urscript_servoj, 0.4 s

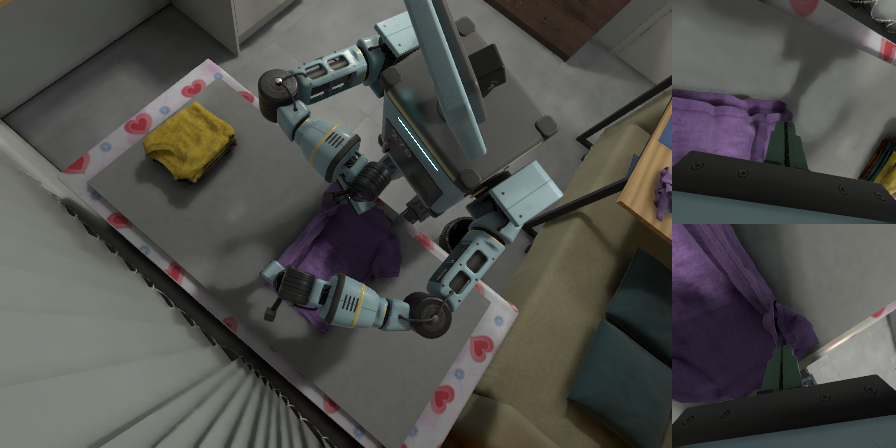R joints 109 9 -87 117 95 -104 109, 314 -14 132, 3 -20 -98, -1 -98 20, 1. L joints 96 22 -78 74 85 -76 67, 594 65 72, 11 -32 -94, 28 -90 34, 2. Torso joints 472. Base. Camera 662 193 1086, -28 -16 -95, -82 55 16
servoj([1.9017, 0.1570, -1.5143, 2.0333, 1.6503, -1.8152, 1.8942]) # right
rq_move(252) # right
servoj([1.6737, 0.3826, -1.3594, 1.2863, 1.4769, -1.3196, 1.1624]) # left
rq_move(249) # left
set_torso([0.472])
set_base([0.000, 0.000, 0.0000])

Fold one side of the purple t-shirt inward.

servoj([1.8968, -0.0415, -1.5888, 1.8997, 1.6208, -1.8515, 1.9059]) # right
rq_move(255) # right
servoj([1.6147, 0.4680, -1.3160, 1.3662, 1.4911, -1.2347, 1.1239]) # left
rq_move(254) # left
set_base([0.000, 0.000, 0.0003])
